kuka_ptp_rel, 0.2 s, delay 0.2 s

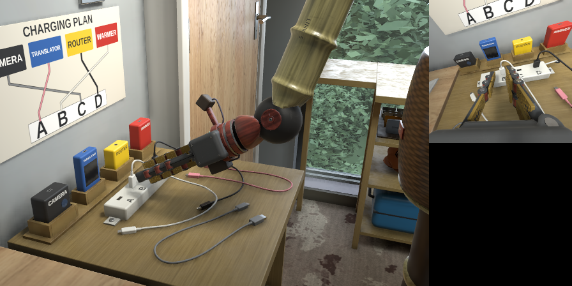R joints -38 33 67 56 -128 44 -8, 696 334 70, 87 -1 -49, -12 -97 -19, 26. Torso joints 316. Base. Camera 378 1036 457, 24 -89 -39, -96 -26 1

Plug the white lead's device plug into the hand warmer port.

PTP_REL {A1 0.18, A2 1.27, A3 -6.18, A4 2.38, A5 13.93, A6 -5.84, A7 -1.55}
GRIP(31.1)
